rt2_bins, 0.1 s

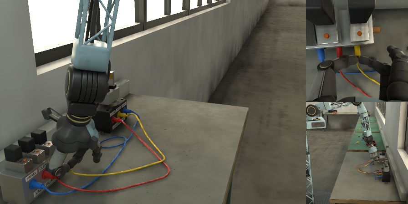R 737 -238 44, 29 -23 -93, -47 -88 7, 0, tips 0 -9 158, 30 95 176, 0 14 159, -30 95 176. Camera 500 535 514, 1 -94 -34, -100 -1 0

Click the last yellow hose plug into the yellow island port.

0 126 128 128 128 128 128 255 128 128 128 128 128 128 128 128 128 128 128 128
